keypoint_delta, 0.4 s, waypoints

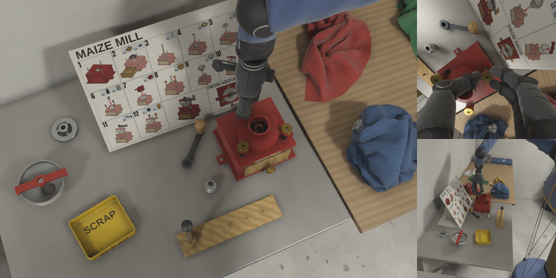R 83 1070 559, 0 100 0, 25 0 97, 16, tips 0 -21 177, 15 17 178, -15 17 177. Base. Camera 1213, -1 92 40, 100 1 0

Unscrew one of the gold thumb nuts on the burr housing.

R500498502471500510526501492t500497499i500505500m500504500 B500500500
